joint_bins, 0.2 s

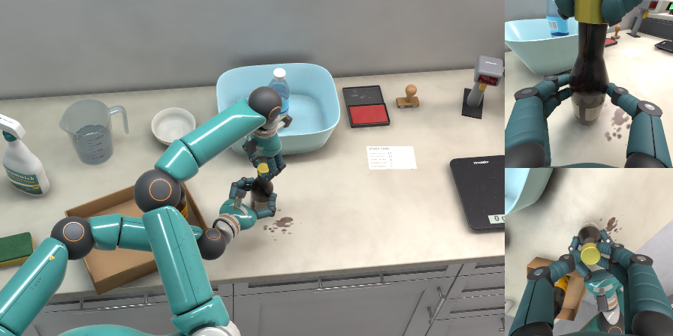R joints 149 11 112 81 60 94 -97, 525 -380 179, 0 0 -100, -77 -64 0, 19, tips 0 -18 145, 12 19 146, -12 18 146. L joints 126 -3 -88 69 -157 57 5, 519 -379 85, 75 -58 -31, -61 -79 -1, 47, tips 0 32 145, 12 -32 146, -12 -32 146. Torso joints 399. Camera -491 -222 1630, 57 -8 -82, -10 -99 2

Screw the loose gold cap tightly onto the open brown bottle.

121 125 118 128 136 135 192 9 128 128 128 128 128 128 128 128 128 128 128 128 128 128 128 128 64 128 128 128 128 128 128 128 128 128 128
